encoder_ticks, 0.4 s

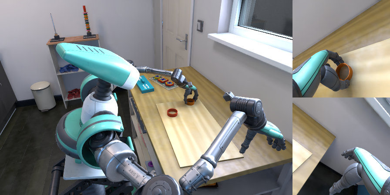R joints 121 71 -81 98 -99 80 -152, 591 -349 194, 0 0 -100, 100 -1 0, 96, tips 15 -12 123, 21 106 124, 4 106 125, -13 107 122, -28 104 102. L joints 109 56 -93 100 59 -71 64, 638 250 32, 0 -1 -100, -97 -25 1, 51, tips 15 -13 125, 24 -78 125, 6 -79 125, -10 -40 66, -22 -39 60. Torso joints 131. Base. Camera 115 -746 696, 20 84 -50, 97 -25 -5
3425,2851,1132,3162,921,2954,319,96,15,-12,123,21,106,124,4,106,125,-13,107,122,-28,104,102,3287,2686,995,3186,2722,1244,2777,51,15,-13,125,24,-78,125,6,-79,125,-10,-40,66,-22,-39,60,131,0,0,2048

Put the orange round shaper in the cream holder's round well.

3425,2851,1132,3162,921,2954,319,96,15,-12,123,21,106,124,4,106,125,-13,107,122,-28,104,102,3292,2686,1001,3185,2728,1237,2772,48,15,-15,125,24,-77,125,6,-78,125,-10,-40,64,-21,-39,58,131,0,0,2048
